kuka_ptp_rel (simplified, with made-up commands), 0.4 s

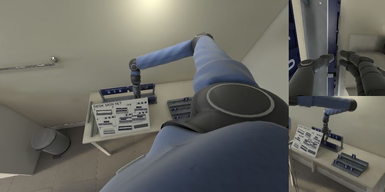R joints 70 60 -98 104 -68 -13 -16, 621 -410 111, -5 4 -100, -85 53 6, 15, tips 0 -20 176, 15 17 178, -15 18 178. Torso joints 886. Base. Head -41 52. Camera 113 -58 954, 46 -40 -79, -65 -76 0

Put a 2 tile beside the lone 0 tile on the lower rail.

PTP_REL {A1 0.77, A2 0.57, A3 0.47, A4 0.98, A5 -1.14, A6 0.41, A7 0.56}
GRIP(16.1)
SET_thumb({thumb_x 0.0, thumb_y 1.1, thumb_z 1.0})
